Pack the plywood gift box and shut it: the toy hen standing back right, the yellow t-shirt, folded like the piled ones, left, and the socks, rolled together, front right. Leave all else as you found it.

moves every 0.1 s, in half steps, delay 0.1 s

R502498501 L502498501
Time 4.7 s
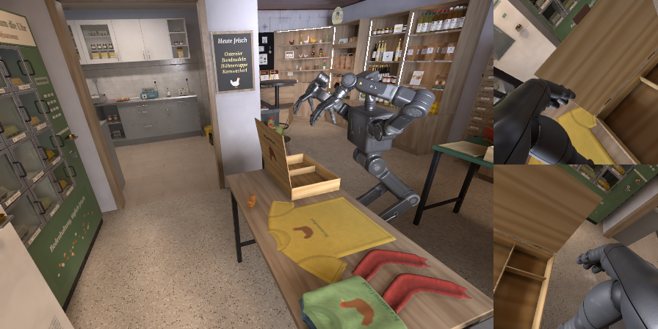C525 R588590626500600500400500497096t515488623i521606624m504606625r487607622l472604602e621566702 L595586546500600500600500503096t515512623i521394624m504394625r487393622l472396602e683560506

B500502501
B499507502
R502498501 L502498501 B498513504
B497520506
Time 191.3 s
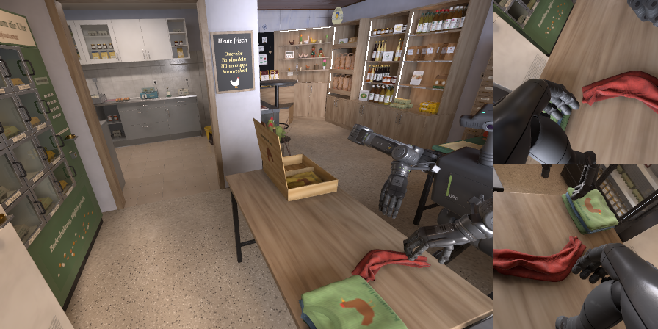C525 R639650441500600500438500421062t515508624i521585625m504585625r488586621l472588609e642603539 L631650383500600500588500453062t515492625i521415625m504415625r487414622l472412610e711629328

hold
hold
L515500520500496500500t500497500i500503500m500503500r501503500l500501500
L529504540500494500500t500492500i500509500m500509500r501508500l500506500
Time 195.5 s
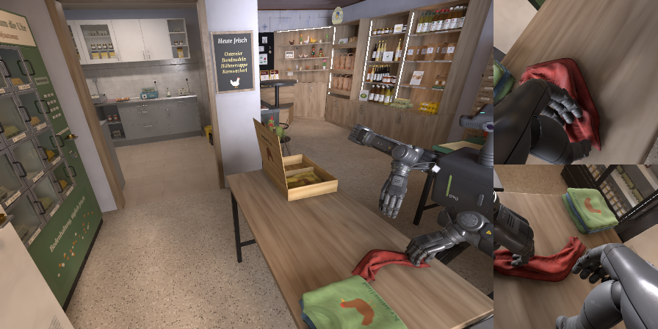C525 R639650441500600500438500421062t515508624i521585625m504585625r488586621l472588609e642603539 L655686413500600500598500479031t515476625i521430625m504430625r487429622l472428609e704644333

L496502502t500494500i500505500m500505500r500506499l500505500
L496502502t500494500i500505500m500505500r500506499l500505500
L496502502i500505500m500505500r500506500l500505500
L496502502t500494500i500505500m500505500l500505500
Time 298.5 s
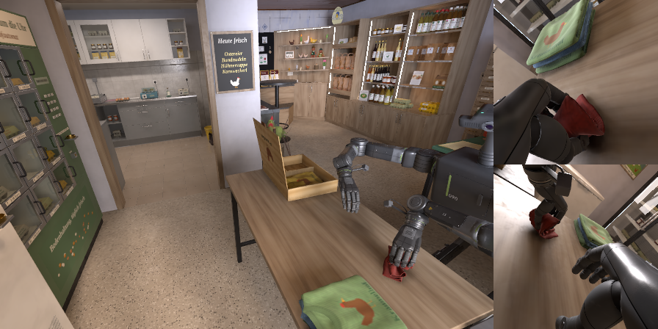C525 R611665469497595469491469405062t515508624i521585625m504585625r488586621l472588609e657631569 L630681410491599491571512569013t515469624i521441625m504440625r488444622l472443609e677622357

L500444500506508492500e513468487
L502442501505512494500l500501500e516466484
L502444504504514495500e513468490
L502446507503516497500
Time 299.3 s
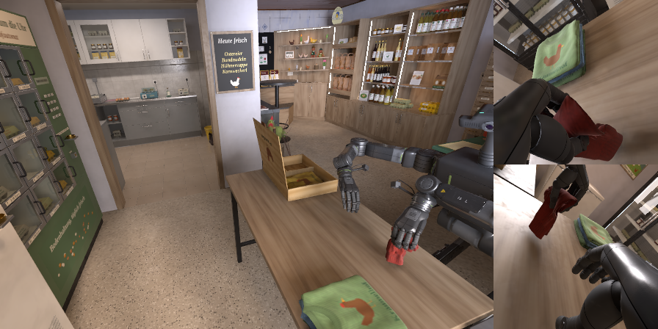C525 R611665469497595469491469405062t515508624i521585625m504585625r488586621l472588609e657631569 L630660413498600498583503556013t515469624i521442625m504440625r488444622l472444609e682611354

L504458517503514497500
L504468514503510497500
L504480508501506498500
hold
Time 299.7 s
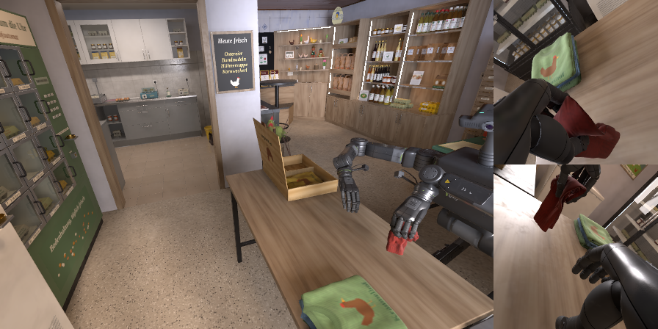C525 R611665469497595469491469405062t515508624i521585625m504585625r488586621l472588609e657631569 L630653416500600500587500549013t515469624i521442625m504440625r488444622l472444609e682608355

hold
hold
hold
hold
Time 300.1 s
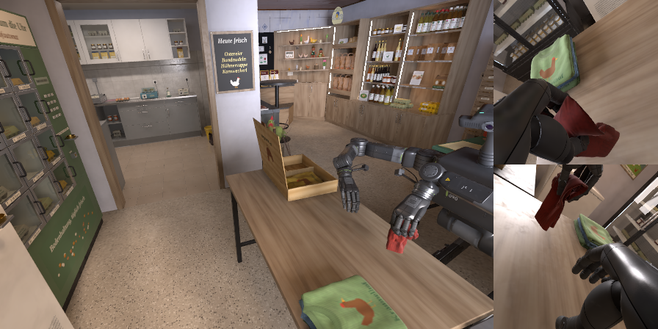C525 R611665469497595469491469405062t515508624i521585625m504585625r488586621l472588609e657631569 L630652416500600500587500548013t515469624i521442625m504440625r488444622l472444609e682608355

hold
hold
hold
hold
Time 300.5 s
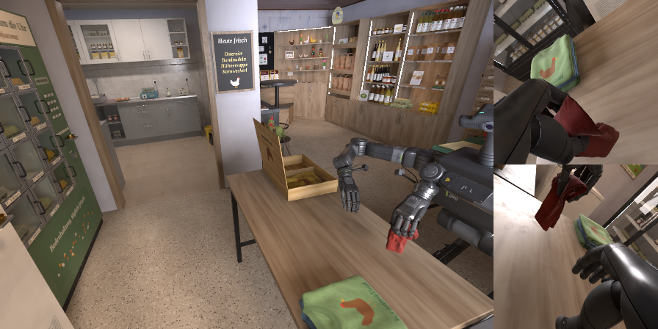C525 R611665469497595469491469405062t515508624i521585625m504585625r488586621l472588609e657631569 L630652416500600500587500548013t515469624i521442625m504440625r488444622l472444609e682608355

hold
hold
R501488514497502500500 L489492507500504500500
R498478530494506501500 L473486514500508500500e492490516
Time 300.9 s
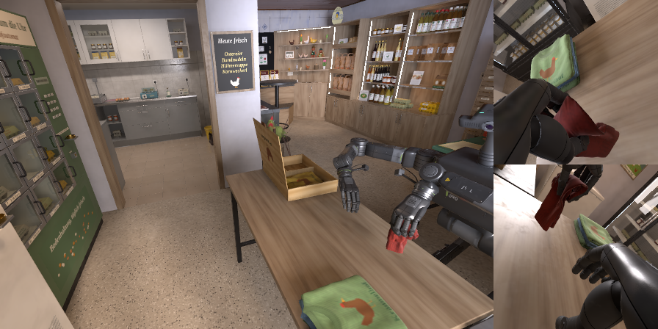C525 R611665469497595469491469405062t515508624i521585625m504585625r488586621l472588609e658632570 L630652416500600500588500548013t515469624i521442625m504440625r488444622l472444609e682608355

R496466549492508504500 L458478522500512503500
R494460557490510502500 L450474529500514503500
R496456561490510502500 L446474530500516500500
R496458561489510501500 L443474531500518500500t500496499
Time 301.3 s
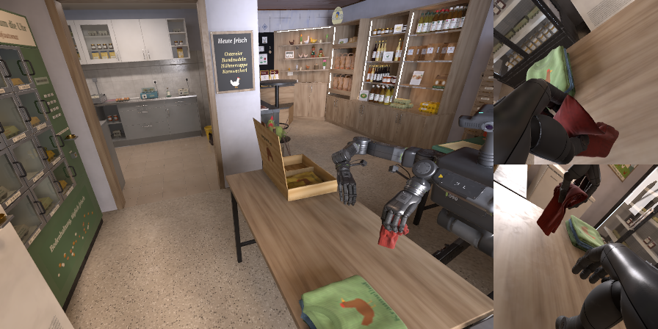C525 R609659479494593464486463408062t515508624i521585625m504585625r488586621l472588609e666631576 L621649421500600500591500541013t516468624i521442625m504440625r488444622l472444609e679606361

R494458560487510503500 L444474529502516501500
R493458562487510503500 L444472529502516501500
R494456563490510502500 L446472530502516501500
R496458561490510502500 L446474530500516503500
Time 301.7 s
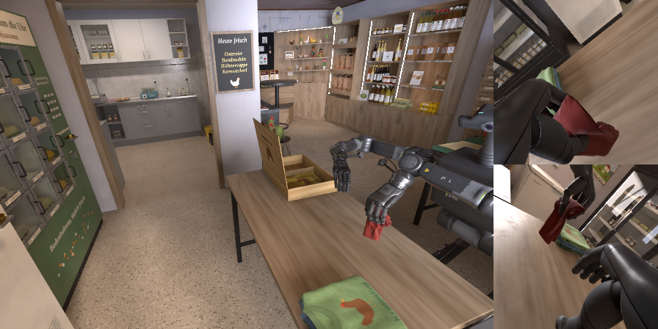C525 R608650491489589457481455413062t515508624i521585625m504585625r488586621l472588609e675631582 L609644427501600500595499530012t516468624i521442625m504440625r488445622l472444609e675606369

R494456560490510502500 L443474531500516503500
R495458559490510502500 L447474529500516503500
R496464549490508502500 L457478524502514501500
R496474536493506502500 L470484517500510500500e492492535
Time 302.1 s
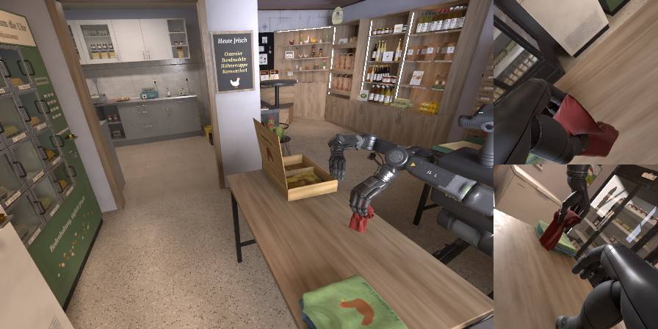C525 R606642504485586451475449418062t515508624i521585625m504585625r488586621l472588609e682630585 L598639433500600500598500519012t516468624i521442625m504440625r488445622l472444609e671606378

R500486518 L484490507
R502492507500502500500 L496492502500502503500
R504500498 L501500498
hold
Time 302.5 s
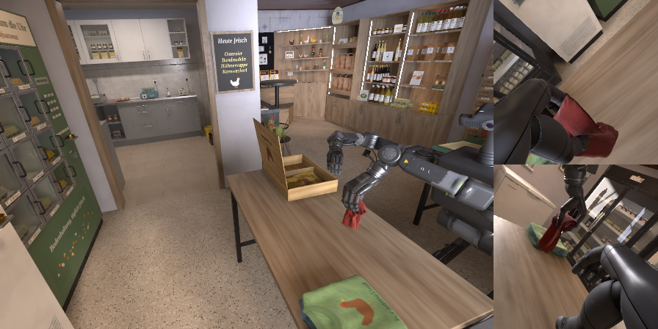C525 R605640507483585450474447419062t515508624i521585625m504585625r488586621l472588609e683629586 L594637435499600500599501516012t516468624i521442625m504440625r488445622l472444609e671605380

hold
hold
hold
hold
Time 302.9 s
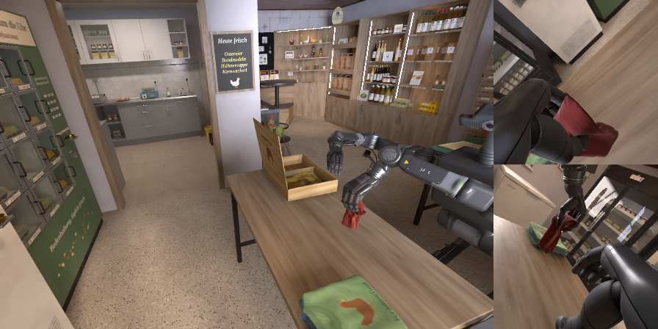C525 R605640507483585450474447419062t515508624i521585625m504585625r488586621l472588609e684629586 L594638435499600500599501516012t516468624i521442625m504440625r488445622l472444609e671605380

hold
B500498500
B499494500
B498489500
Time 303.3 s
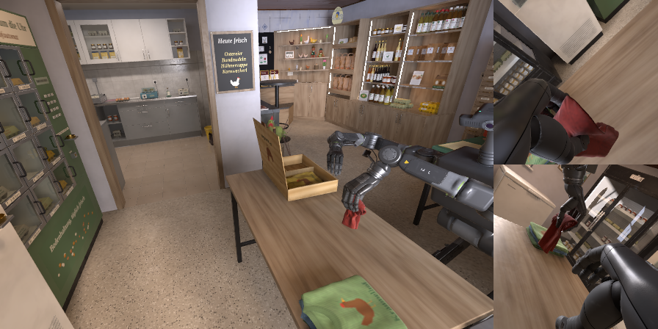C525 R605640507483585450474447419062t515508624i521585625m504585625r488586621l472588609e683629587 L594637435499600500599501516012t516468624i521442625m504440625r488445622l472444609e671605381

B497484500
B497479500
B496474500
B495469500
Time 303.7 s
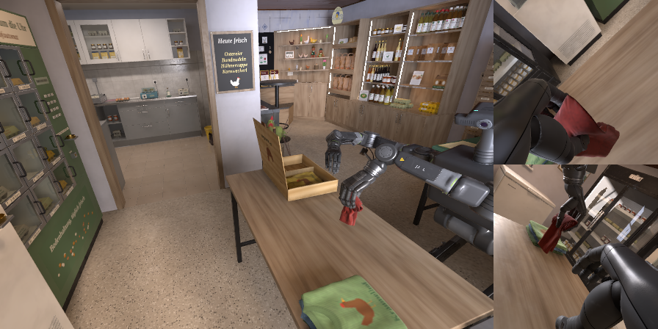C525 R604640515483585450474447419062t515508624i521585625m504585625r488586621l472588609e682629595 L593637443499600500599501516012t516468624i521442625m504440625r488445622l472444609e669605389

B495465500
B494461500
B494457501
B493454501
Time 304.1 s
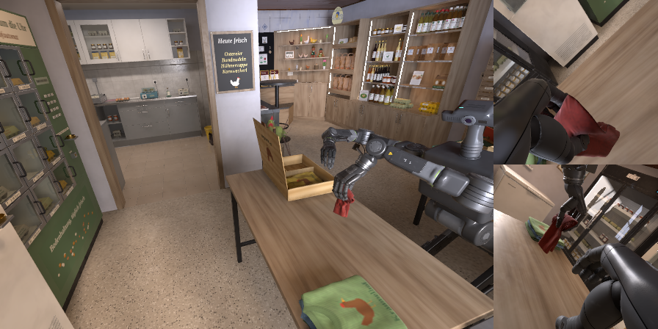C525 R602640530484585450474447419062t515508624i521585625m504585625r488586621l472588609e680629611 L591638458499600500599501516012t516468624i521442625m504440625r488445622l472444609e667605405

R503496497 B492449500
B491446500
L504496501 B492444500
B491441500
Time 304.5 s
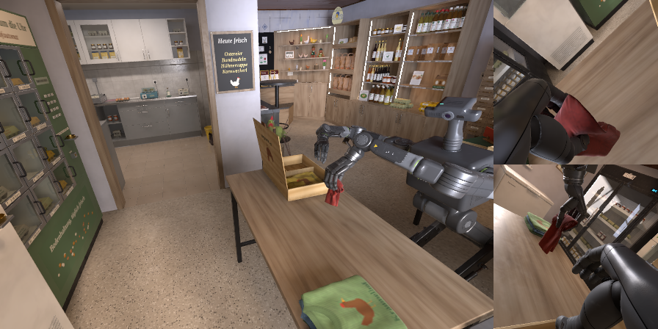C525 R599640552484585450474447419062t515508624i521585625m504585625r488586621l472588609e677629634 L588637480499600500599501516012t516468624i521442625m504440625r488445622l472444609e664605428

B491439500
B490436501
B490436501
B490435500
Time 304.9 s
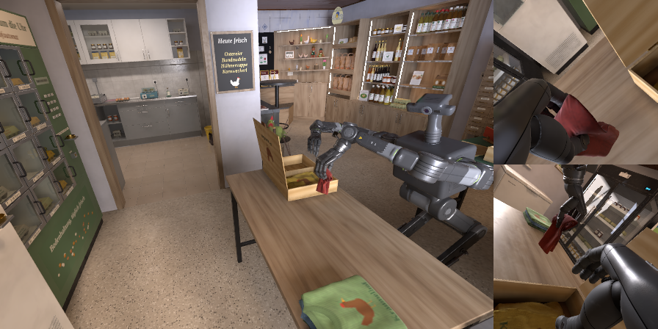C525 R595640578484585450474447419062t515508624i521585625m504585625r488586621l472588609e673629660 L584637506499600500599501516012t516468624i521442625m504440625r488445622l472444609e661605454

B490434500
B490433500
B490433501
B490435500
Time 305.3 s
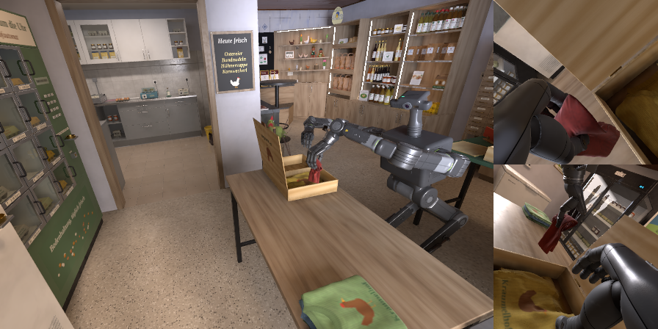C525 R591640606484585450474447419062t515508624i521585625m504585625r488586621l472588609e668629688 L580637534499600500599501516012t516468624i521442625m504440625r488445622l472444609e657605482

B490435500
B490436500
B490437501
B491440501
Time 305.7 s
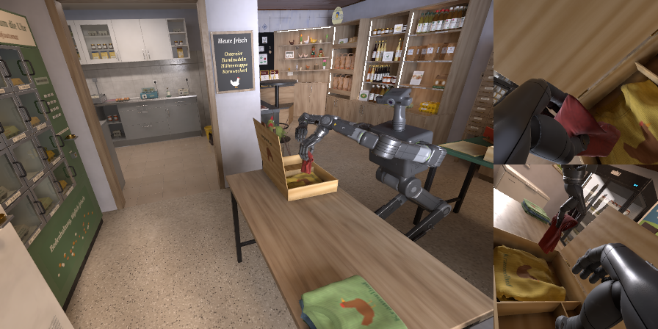C525 R587640633484585450474447419062t515508624i521585625m504585625r488586621l472588609e665629715 L577637561499600500599501516012t516468624i521442625m504440625r488445622l472444609e653605509

B491442500
B492444500
B492448500
B493451500
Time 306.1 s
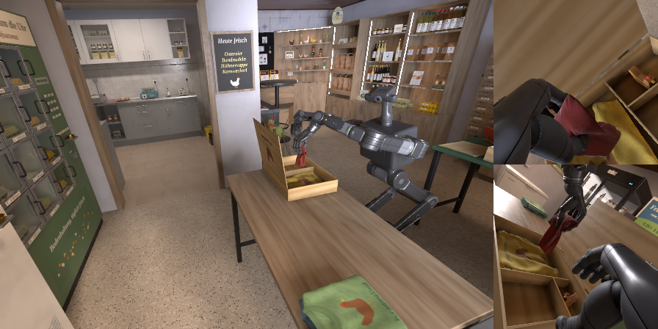C525 R584640657484585450474447419062t515508624i521585625m504585625r488586621l472588609e661629739 L573637585499600500599501516012t516468624i521442625m504440625r488445622l472444609e649605532

B493455500
B494459501
B494463501
B495467500
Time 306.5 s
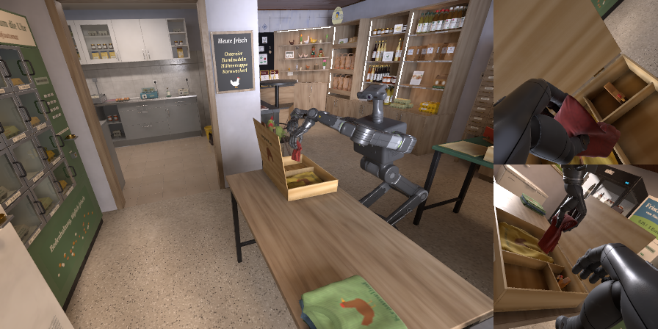C525 R581640675484585450474447419062t515508624i521585625m504585625r488586621l472588609e658629756 L570637603499600500599501516012t516468624i521442625m504440625r488445622l472444609e647605550

B496471500
B496476500
B497481500
B498486500
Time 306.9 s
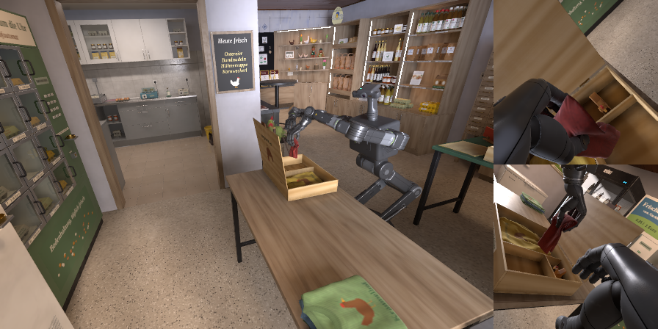C525 R579640687484585450474447419062t515508624i521585625m504585625r488586621l472588609e657629767 L568638615499600500599501516012t516468624i521442625m504440625r488445622l472444609e646605560

B499491500
hold
hold
hold
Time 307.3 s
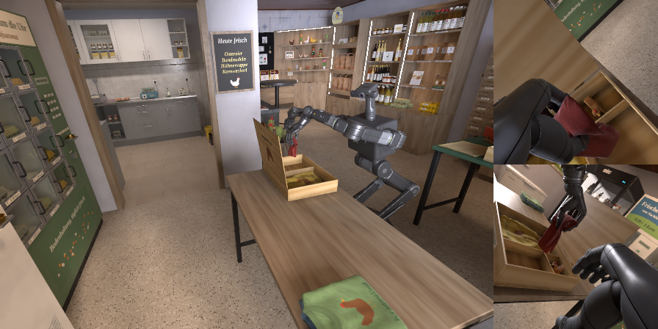C525 R579640690484585450474447419062t515508624i521585625m504585625r488586621l472588609e656629769 L568637618499600500599501516012t516468624i521442625m504440625r488445622l472444609e645605563

hold
hold
hold
hold
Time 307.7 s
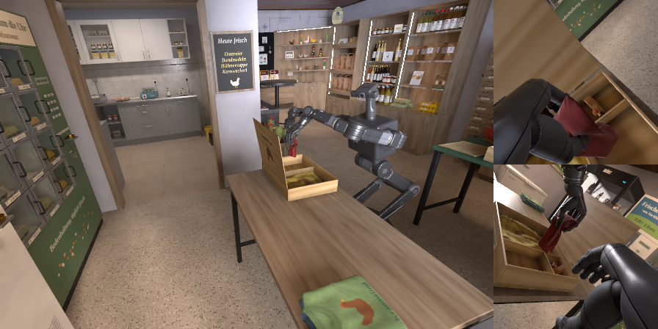C525 R579640690484585450474447419062t515508624i521585625m504585625r488586621l472588609e656629769 L568637618499600500599501516012t516468624i521442625m504440625r488445622l472444609e645605563

hold
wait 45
L501500498
L500506497500502503500
L500510497499502504500
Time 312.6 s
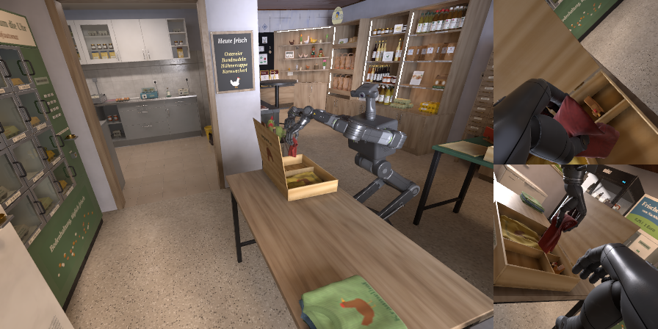C525 R579640690484585450474447419062t515508624i521585625m504585625r488586621l472588609e656629769 L568638618499600500599501516012t516468624i521442625m504440625r488445622l472444609e645605563

L498510496499502504500
L498508496499502504500
L500508497
L500508497500502503500
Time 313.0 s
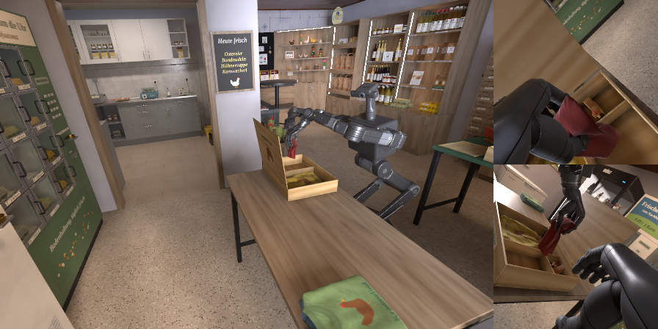C525 R579640690484585450474447419062t515508624i521585625m504585625r488586621l472588609e656629769 L567641617496600499599504514012t516468624i521442625m504440625r488445622l472444609e645607561

L500508497501502506500
L498510496
L500510497499502504500
L500510497500504503500
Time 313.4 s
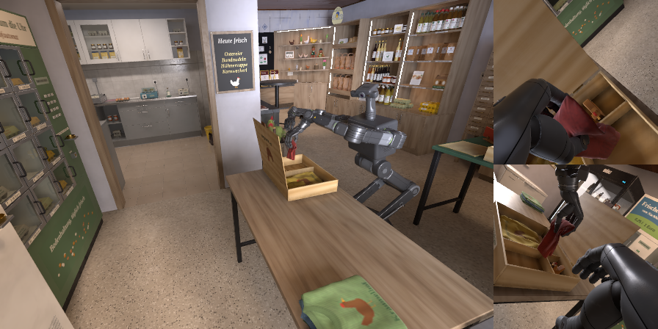C525 R579640690484585450474447419062t515508624i521585625m504585625r488586621l472588609e656629769 L566643617493600499599507513012t516468624i521442625m504440625r488445622l472444609e645608560

L500508497499504504500
L500508497
L501508498499502504500
L501510498501502506500
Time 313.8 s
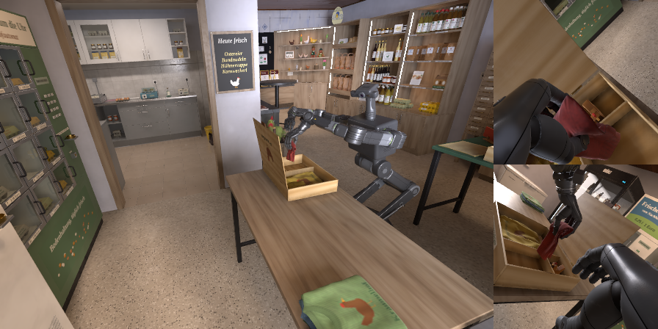C525 R579640690484585450474447419062t515508624i521585625m504585625r488586621l472588609e656629769 L566645617491600499599509511012t516468624i521442625m504440625r488445622l472444609e645610559

L500510497
L500510497500502503500
L501510498499502504500
L501510498499502504500
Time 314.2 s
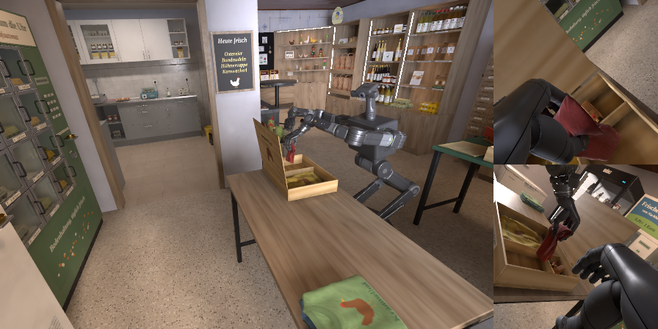C525 R579640690484585450474447419062t515508624i521585625m504585625r488586621l472588609e656629769 L565648617488599499599512510012t516468624i521442625m504440625r488445622l472444609e645612557

L501510498499502504500
L503510497500502503500
L503510497502502504500
L501510498501502506500
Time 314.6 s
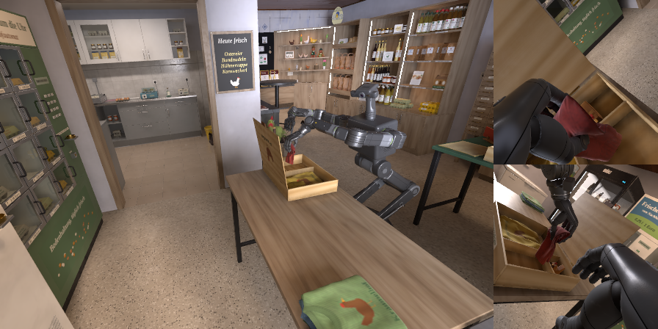C525 R579640690484585450474447419062t515508624i521585625m504585625r488586621l472588609e656629769 L565650617486599499599514509012t516468624i521442625m504440625r488445622l472444609e645613556

L501510498499502504500
L503510500500502503500
L504510498500502503500
L504510498
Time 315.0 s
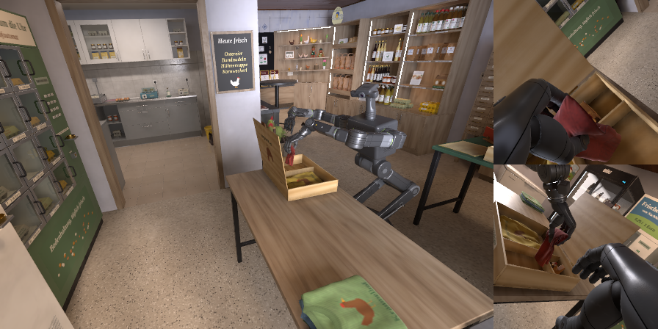C525 R579640690484585450474447419062t515508624i521585625m504585625r488586621l472588609e656629769 L565653617483599499598517507012t516468624i521442625m504440625r488445622l472444609e645615555

L503510497499502502500e501500498
L501510498500504503500
L503508500
L504510498
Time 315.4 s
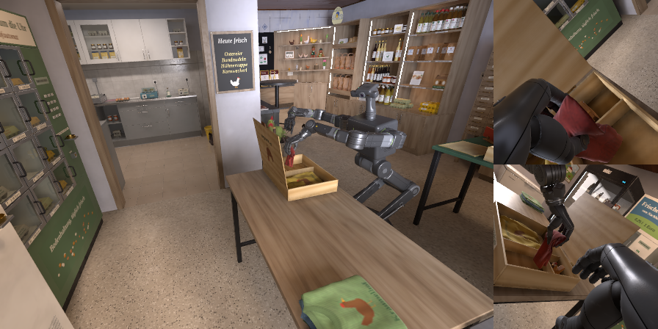C525 R579640690484585450474447419062t515508624i521585625m504585625r488586621l472588609e656629769 L565655617482598499598518505012t516468624i521442625m504440625r488445622l472444609e646616554

L504510498
L504510498499502502500
L503510500
L504510498500502503500
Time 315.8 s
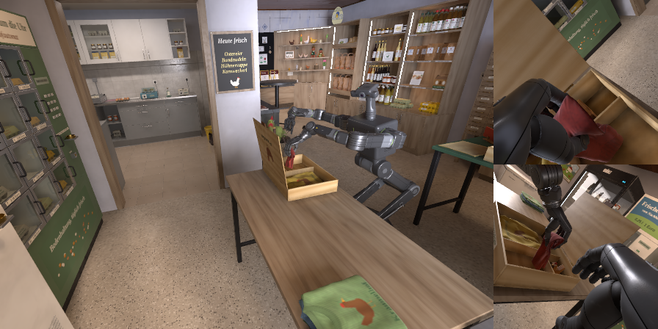C525 R579640690484585450474447419062t515508624i521585625m504585625r488586621l472588609e656629769 L565658617481598499598519504012t516468624i521442625m504440625r488445622l472444609e646617553

L504510498
L504510498502502501500
L504510501
L504510501500502500500
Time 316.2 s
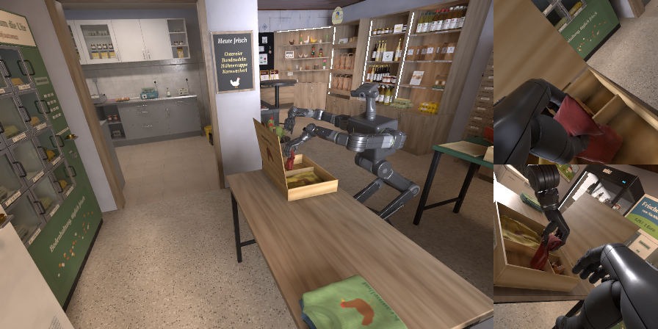C525 R579640690484585450474447419062t515508624i521585625m504585625r488586621l472588609e656629769 L565660617480598500598520503012t516468624i521442625m504440625r488445622l472444609e646619552

L506508499
L506508499499502502500
L506508499
L507508501500502500500
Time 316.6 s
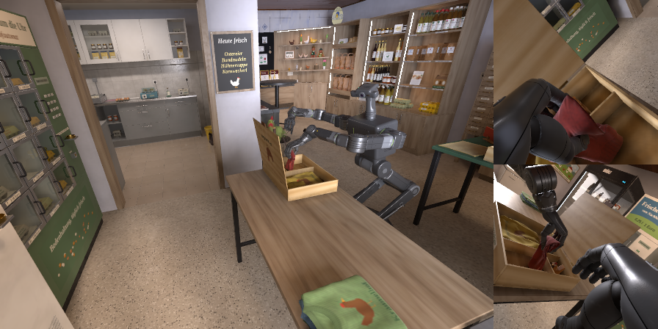C525 R579640690484585450474447419062t515508624i521585625m504585625r488586621l472588609e656629769 L566662617480598499598520502012t516468624i521442625m504440625r488445622l472444609e646620552

L510506501
L512506502
L512506502501500498500
L512504502500500497500
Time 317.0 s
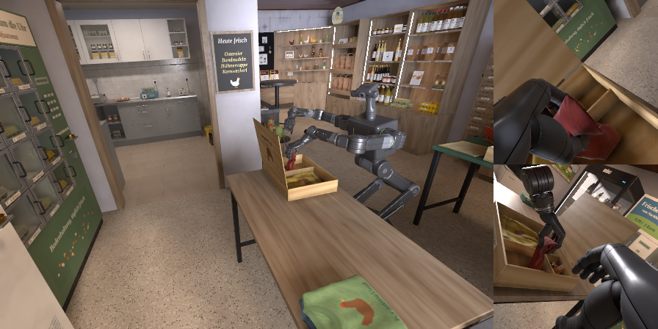C525 R579640690484585450474447419062t515508624i521585625m504585625r488586621l472588609e656629769 L567664618481598500598519502012t516468624i521442625m504440625r488445622l472444609e646621551

L512504502
L513504503
L513504503501500498500
L512504502500500497500
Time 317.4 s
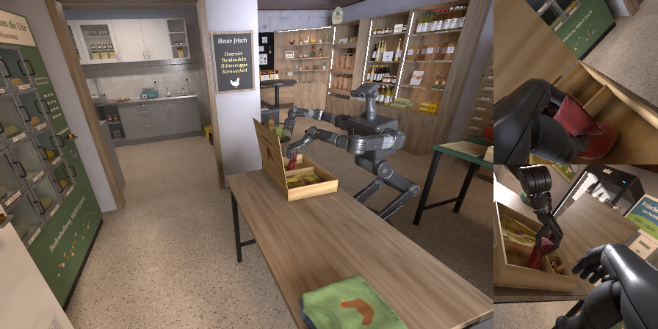C525 R579640690484585450474447419062t515508624i521585625m504585625r488586621l472588609e656629769 L569665618482598500598518502012t516468624i521442625m504440625r488445622l472444609e646621551

L510504501500500497500
L512506502500500497500e500498500
L512506502501500496500e500498500
L512504502e498494506
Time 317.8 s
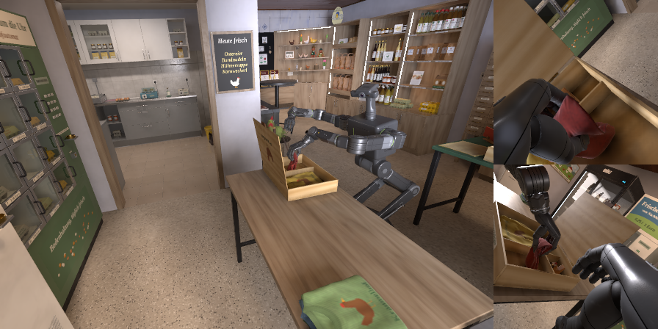C525 R579640690484585450474447419062t515508624i521585625m504585625r488586621l472588609e656629769 L571667619484599500599516502012t516468624i521442625m504440625r488445622l472444609e646621551

L512504502500500497500e498498506
L512506502500500497500
L512508502501500496500
L509506502501500496500
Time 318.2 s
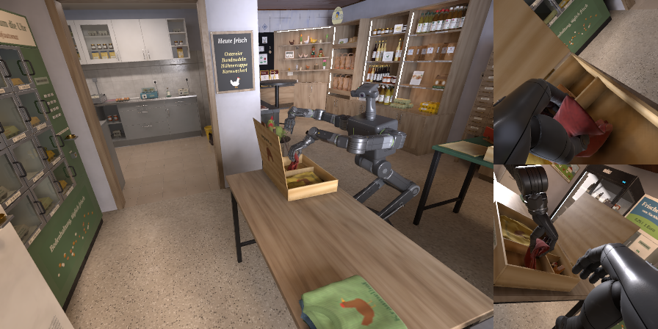C525 R579640690484585450474447419062t515508624i521585625m504585625r488586621l472588609e656629769 L573669619487599500599513502012t516468624i521442625m504440625r488445622l472444609e646621551

L509506502501500496500
L509506502500500497500
L512506502500500497500
L512506502498500496500
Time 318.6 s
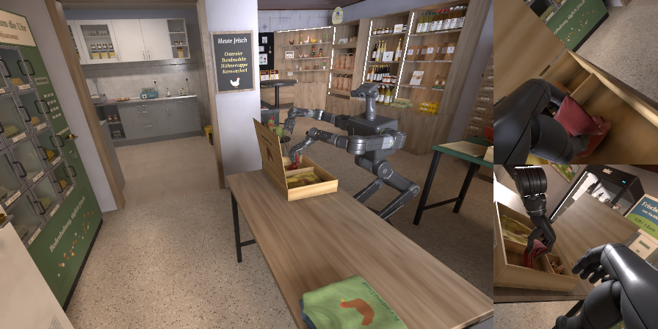C525 R579640690484585450474447419062t515508624i521585625m504585625r488586621l472588609e656629769 L575670620489599500599511502012t516468624i521442625m504440625r488445622l472444609e646622552

L510506501499500494500
L509506502
L509506502501500496500
L507504501
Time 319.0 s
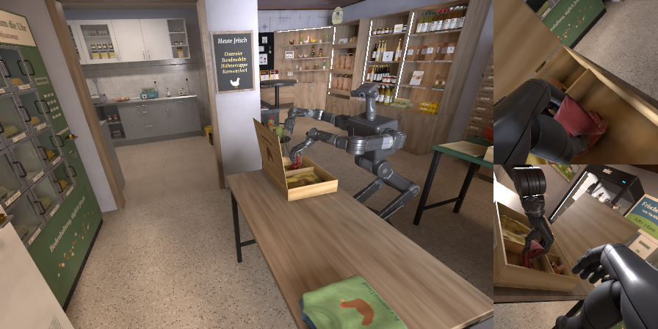C525 R579640690484585450474447419062t515508624i521585625m504585625r488586621l472588609e656629769 L576672621493600500600507502012t516468624i521442625m504440625r488445622l472444609e645623552

hold
L504498498
hold
hold
L504500501501500498500
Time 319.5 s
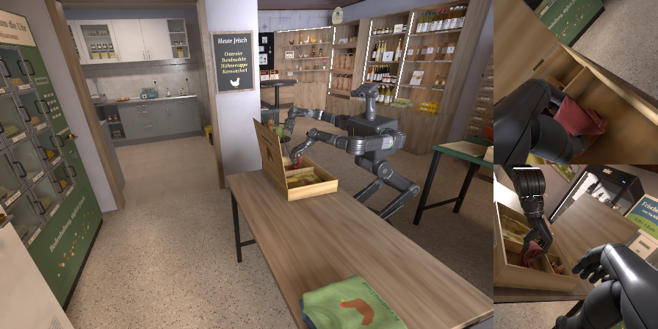C525 R579640690484585450474447419062t515508624i521585625m504585625r488586621l472588609e656629769 L577673621493600500600507502012t516468624i521442625m504440625r488445622l472444609e645623552

L506504502500500497500
L510508503499500494500
L512510505501500493500
L512512505501502493500
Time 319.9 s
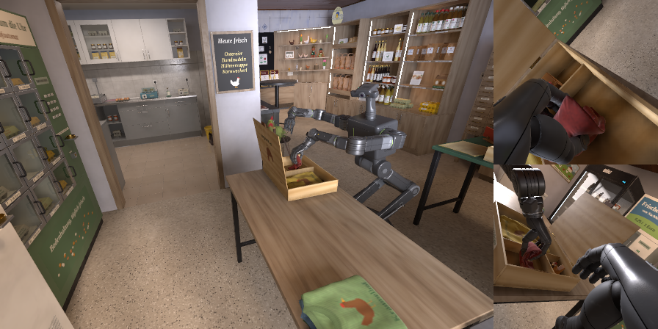C525 R579640690484585450474447419062t515508624i521585625m504585625r488586621l472588609e656629769 L578674621497600500600503502012t516468624i521442625m504440625r488445622l472444609e645623553

L510510503501502493500
L510510503499500492500
L510508503499500492500
L507508504499500492500
